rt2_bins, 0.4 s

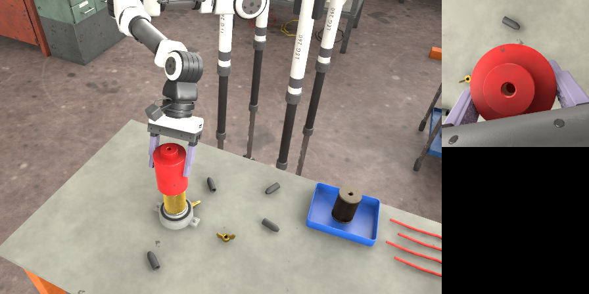R 796 166 191, 46 14 -88, 29 -96 0, 73. Camera 1217 595 808, -60 -41 -68, -58 81 2

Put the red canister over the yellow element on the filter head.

0 127 128 89 128 128 128 109
